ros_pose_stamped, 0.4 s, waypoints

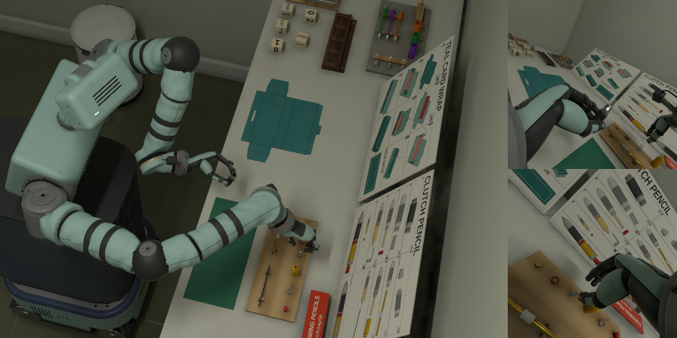R 736 -101 75, 0 0 -100, 100 -1 0, 22, tips 12 22 104, 18 56 106, 3 56 105. L 521 15 120, 88 -41 -26, -42 -91 0, 10, tips 13 -27 105, 18 -50 105, 3 -49 104. Base. Camera 794 -969 1777, -11 52 -84, 97 24 2
right_pose: {position: {x: 0.7361, y: -0.1007, z: 0.0749}, orientation: {x: 0.709, y: 0.705, z: -0.001, w: 0.001}}
right_gripper: {position: 0.0216}
right_thumb: {thumb_x: 0.0124, thumb_y: 0.0222, thumb_z: 0.1045}
right_index: {index_x: 0.0179, index_y: 0.0563, index_z: 0.1055}
right_middle: {middle_x: 0.0031, middle_y: 0.0565, middle_z: 0.1053}
left_pose: {position: {x: 0.5214, y: 0.0152, z: 0.1202}, orientation: {x: 0.775, y: -0.170, z: 0.594, w: 0.131}}
left_gripper: {position: 0.0098}
left_thumb: {thumb_x: 0.0127, thumb_y: -0.0270, thumb_z: 0.1049}
left_index: {index_x: 0.0179, index_y: -0.0500, index_z: 0.1049}
left_middle: {middle_x: 0.0026, middle_y: -0.0488, middle_z: 0.1045}
base: {forward: 0.0000, left: 0.0000, turn_left: 0.000}

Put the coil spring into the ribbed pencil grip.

right_pose: {position: {x: 0.7369, y: -0.1008, z: 0.0602}, orientation: {x: 0.709, y: 0.705, z: -0.002, w: 0.001}}
right_gripper: {position: 0.0218}
right_thumb: {thumb_x: 0.0125, thumb_y: 0.0220, thumb_z: 0.1045}
right_index: {index_x: 0.0178, index_y: 0.0564, index_z: 0.1055}
right_middle: {middle_x: 0.0031, middle_y: 0.0557, middle_z: 0.1045}
left_pose: {position: {x: 0.5214, y: 0.0151, z: 0.1203}, orientation: {x: 0.775, y: -0.170, z: 0.594, w: 0.131}}
left_gripper: {position: 0.0000}
left_thumb: {thumb_x: 0.0131, thumb_y: -0.0490, thumb_z: 0.0960}
left_index: {index_x: 0.0168, index_y: -0.0382, index_z: 0.1001}
left_middle: {middle_x: 0.0039, middle_y: -0.0391, middle_z: 0.1001}
base: {forward: -0.0001, left: 0.0002, turn_left: 0.000}
